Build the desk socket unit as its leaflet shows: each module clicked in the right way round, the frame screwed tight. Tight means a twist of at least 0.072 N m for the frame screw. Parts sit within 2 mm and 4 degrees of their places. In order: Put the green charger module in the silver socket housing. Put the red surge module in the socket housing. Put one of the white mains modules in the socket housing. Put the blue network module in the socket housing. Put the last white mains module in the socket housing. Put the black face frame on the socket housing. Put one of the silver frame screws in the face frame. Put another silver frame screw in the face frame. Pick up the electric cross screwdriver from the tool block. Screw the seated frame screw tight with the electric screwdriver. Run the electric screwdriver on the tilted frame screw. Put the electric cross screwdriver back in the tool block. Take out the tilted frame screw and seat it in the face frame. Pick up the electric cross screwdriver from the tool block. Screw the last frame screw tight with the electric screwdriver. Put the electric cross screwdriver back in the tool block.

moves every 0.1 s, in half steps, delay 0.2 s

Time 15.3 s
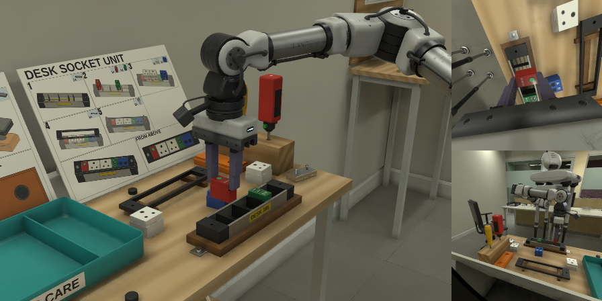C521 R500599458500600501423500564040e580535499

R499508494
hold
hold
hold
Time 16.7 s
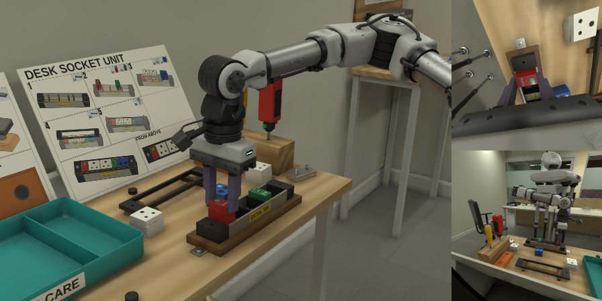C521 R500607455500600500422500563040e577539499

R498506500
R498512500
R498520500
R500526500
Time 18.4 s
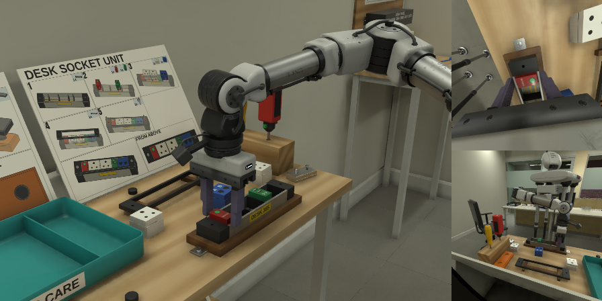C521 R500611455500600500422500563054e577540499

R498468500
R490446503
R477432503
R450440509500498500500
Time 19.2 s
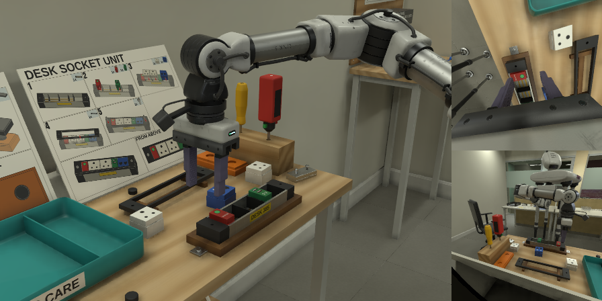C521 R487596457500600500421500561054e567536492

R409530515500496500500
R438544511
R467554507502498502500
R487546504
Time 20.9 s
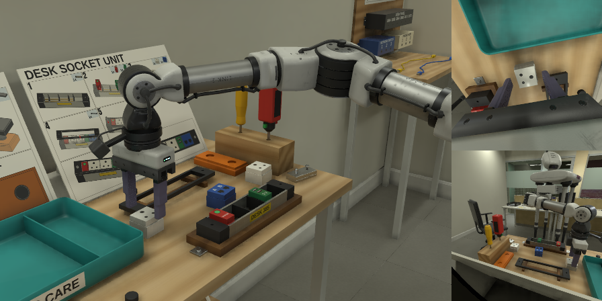C521 R465613462500600500419500559062e552549484

hold
R500500500500500500469
hold
hold
hold
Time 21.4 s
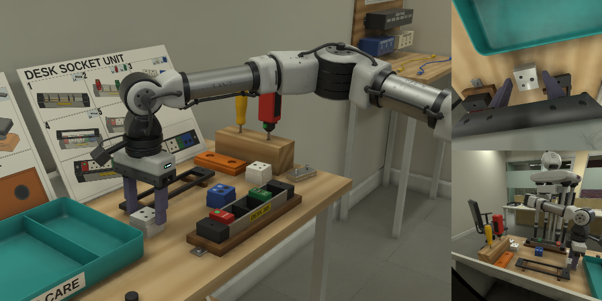C521 R465614462500600500419500559062e552549484

hold
hold
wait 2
R504486499
R514468500500502500500
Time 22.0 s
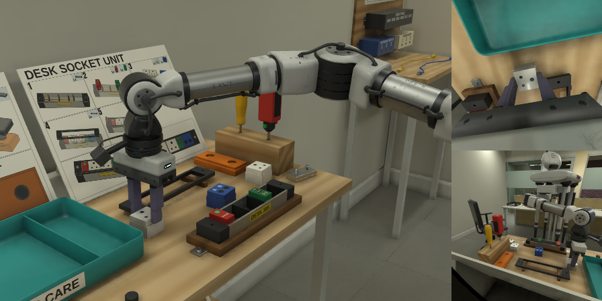C521 R465615462500600500419500559040e552549484

R536444501
R560432503498502500500
R585428502498502500500
R603438503498504498500
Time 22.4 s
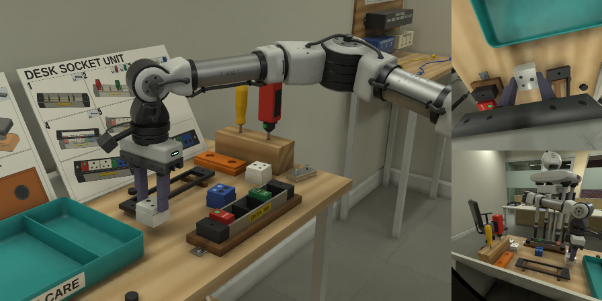C521 R472605462499600500420499560040e558543488

R615462502500504498500
R617488501500504498500
R603510501500504498500
R583522502498504498500
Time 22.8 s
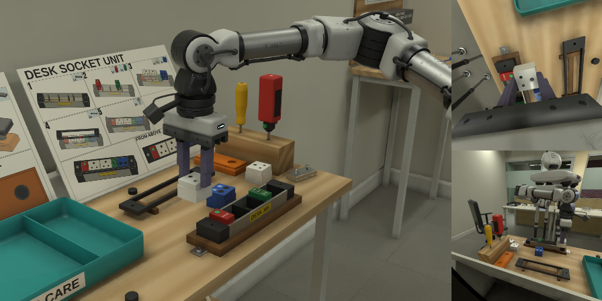C521 R494596462499600500421499562040e577535497

R550524501
R524518501
R506510499
hold
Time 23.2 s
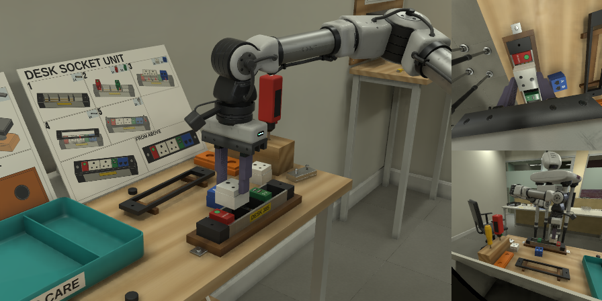C521 R505600462500600500422500563040e586536501

hold
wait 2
R500508500
R502516500
R502526500
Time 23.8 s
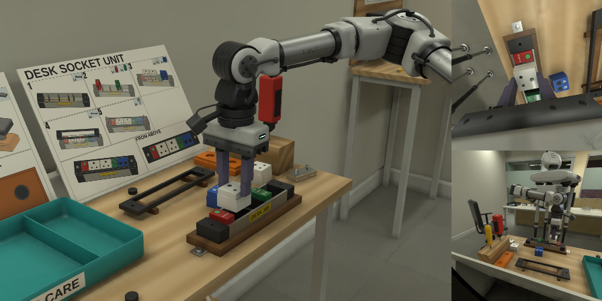C521 R505601462500600500422500563040e586536502

R500528502502500500500
R500526500
R500518500
R500510500
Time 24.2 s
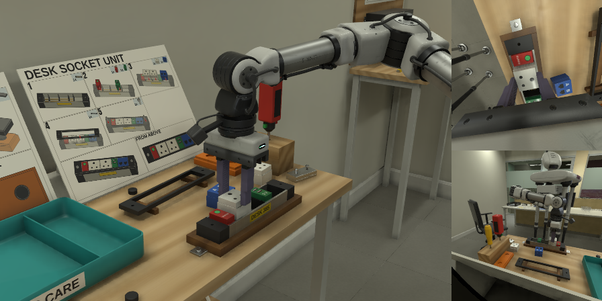C521 R506606462500600501422500563040e586538502

hold
hold
hold
R500510500
R500516500
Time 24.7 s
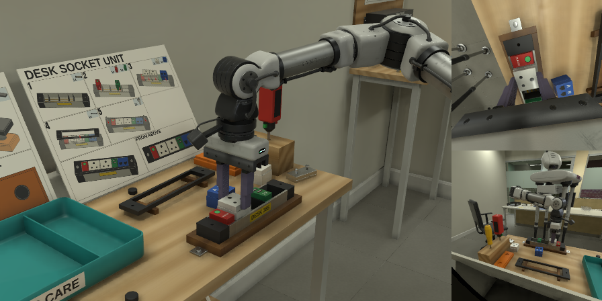C521 R506607462500600501422499563040e586539502

R500524500
R500528500
R500530500
R500532500
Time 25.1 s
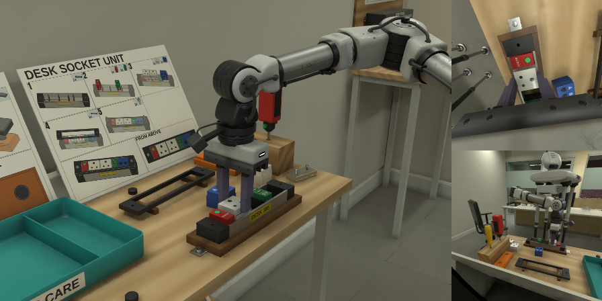C521 R506609462500600501422499563040e585540502

hold
hold
R500510500
R500502500500500500514
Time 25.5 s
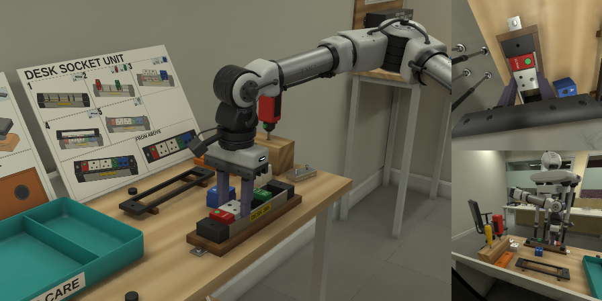C521 R506611462500600500422499563040e585540503

hold
hold
hold
R500500500
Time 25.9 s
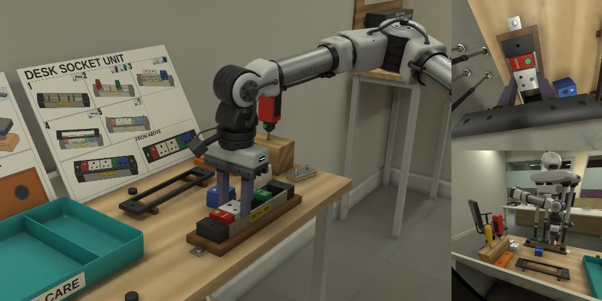C521 R506611462500600500422500563041e585540503

hold
R500496500
R500480500
R500458502
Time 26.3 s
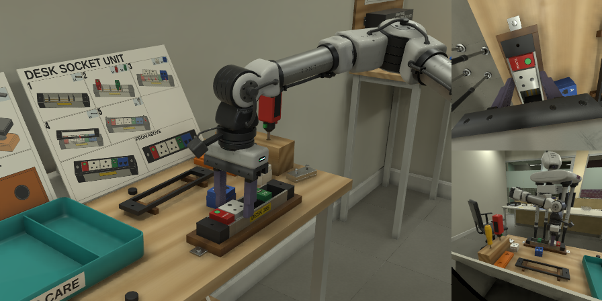C521 R506611462500600500422499563054e585540503

R495436520500498500500
R492432543500494500508
R483460576498490500500
R477500602500486500500
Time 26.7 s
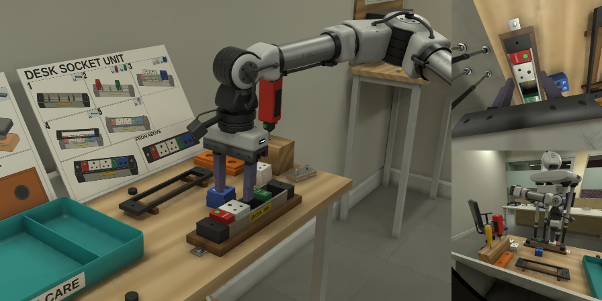C521 R505600466499600500421499561054e587536502

R477536604500486498500
R481552586500488498500
R488546555500492500500
R494532527
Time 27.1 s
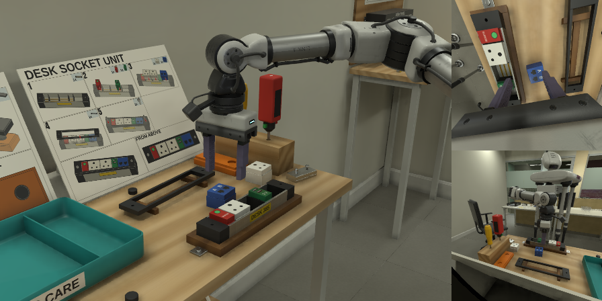C521 R501604485500600499416501554062e588542504

hold
R500504502
hold
hold
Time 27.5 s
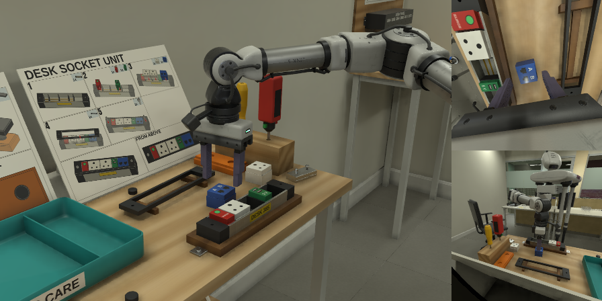C521 R500608489500600500415500553062e588544505

hold
R498514500
R498526500
R498532500
R500528500
R500518500
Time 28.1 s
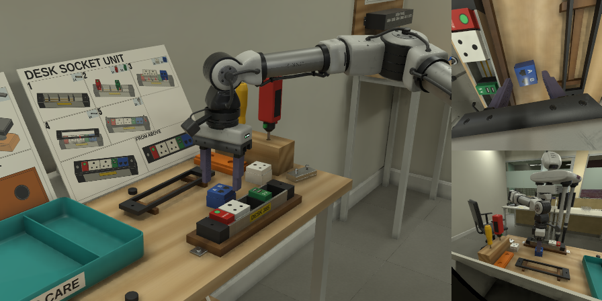C521 R500612489500600500415500553062e588546505

hold
hold
R500500500500500500469
hold
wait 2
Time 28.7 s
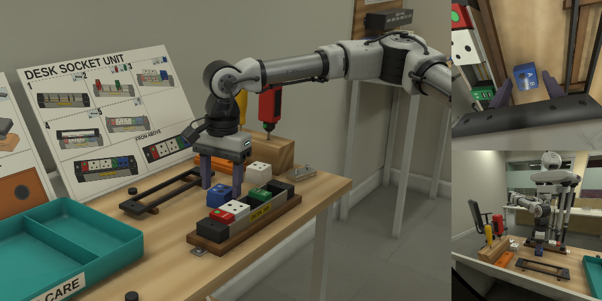C521 R500614489500600500415500553062e588547505

hold
hold
hold
hold
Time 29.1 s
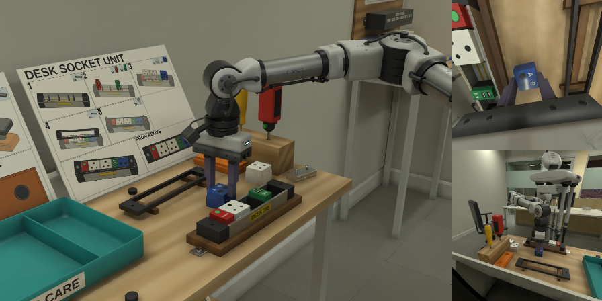C521 R500614489500600500415500553040e588547505

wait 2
R500482500
R504460499
R521434497500502500500
R541420494500506500500
R572428490500512500500
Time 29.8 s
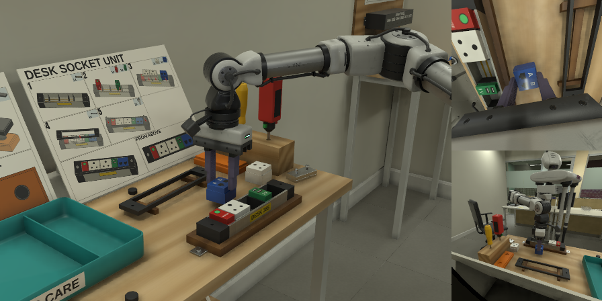C521 R501607489500600500415500553040e590543505

R595452487500514500500
R595488487498514498500
R580514489498512498500
R551526493
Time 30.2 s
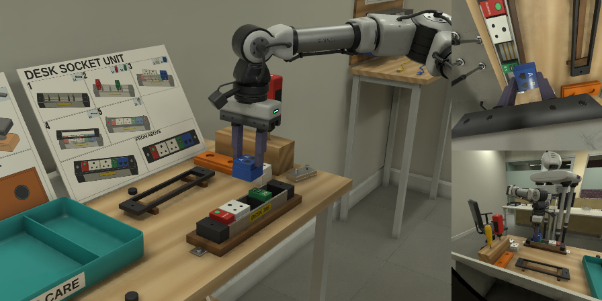C521 R518596486499600500420499560040e606536506

R525520496
R508512499
hold
hold
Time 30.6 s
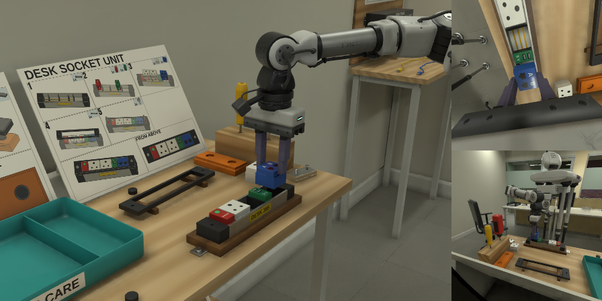C521 R525600485500600500422500563040e612537507

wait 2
R500508500500502500500
R500516502
R500526502
R500528500
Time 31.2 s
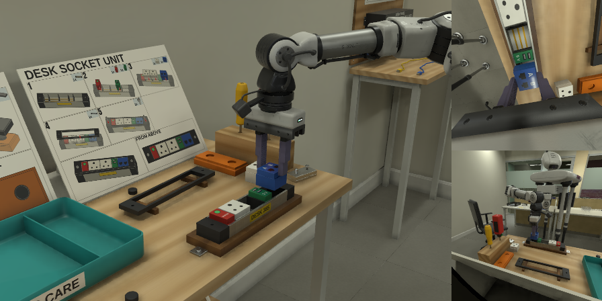C521 R525602486500600500423500563040e612538507

R500524500
R500520500
R502510500
hold
